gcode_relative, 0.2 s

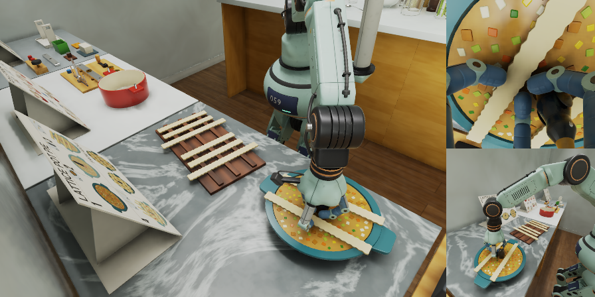R 482 412 55, 0 -1 -100, -99 -12 0, 20, tips 0 -24 133, 11 10 131, -12 10 131. Base. Camera 872 581 597, -49 -59 -64, -73 68 -7

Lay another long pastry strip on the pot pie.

G91 G1 X0.0 Y0.0 Z0.0 A0.0 B0.0 C0.0 S28.3
M100 (thumb) 0.0 -8.1 3.2
M100 (index) 11.3 6.4 2.5
M100 (middle) -10.3 5.3 2.5
